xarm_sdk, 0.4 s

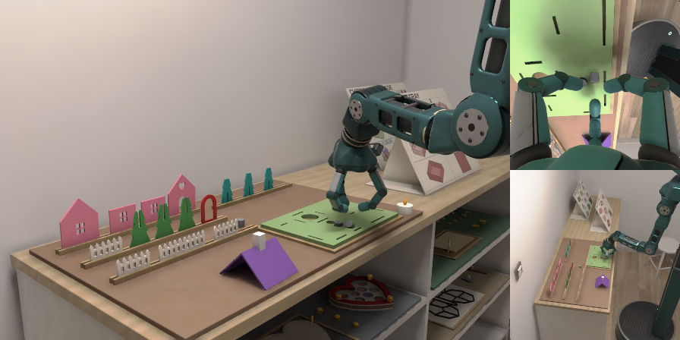R 446 -62 860, 0 0 -100, -93 36 0, 33, tips 0 -29 138, 20 12 136, -20 12 136. Base. Camera -281 689 1193, 80 -55 -23, -57 -82 -1
arm.set_servo_cartesian([446.4, -61.6, 860.4, -179.9, 0.0, -111.4])
arm.set_gripper_position(191)
arm.move_thumb(0.0, -28.6, 138.2)
arm.move_index(20.0, 11.6, 135.9)
arm.move_middle(-19.9, 11.5, 135.8)
base.move(0.0, 0.0, 0.0)

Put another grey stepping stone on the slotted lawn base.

arm.set_servo_cartesian([446.3, -61.6, 849.2, -179.9, 0.0, -111.4])
arm.set_gripper_position(187)
arm.move_thumb(0.0, -24.5, 136.6)
arm.move_index(21.3, 11.9, 136.9)
arm.move_middle(-21.1, 12.8, 136.7)
